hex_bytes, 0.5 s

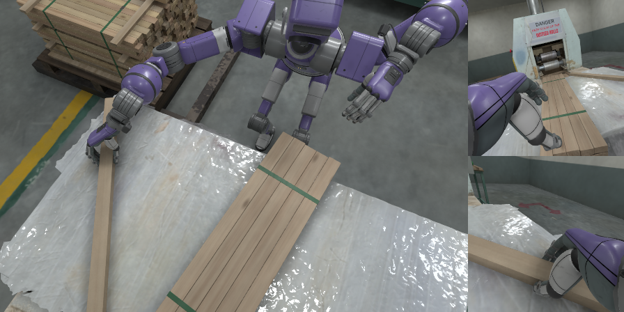R -410 926 442, 0 90 -43, -99 -7 -13, 36, tips 16 20 124, 21 71 125, 4 71 125, -12 70 122. L 317 694 499, -50 86 -12, 37 33 87, 69, tips 15 -5 125, 21 -89 126, 4 -89 125, -12 -89 122. Camera 948, 1 90 45, 100 -1 0

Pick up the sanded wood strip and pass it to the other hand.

7787FD7BF7FF8008019607E364488E8059168457FA89B82B80685C80A8038008017FF800801493800800800800800800800800800800800800
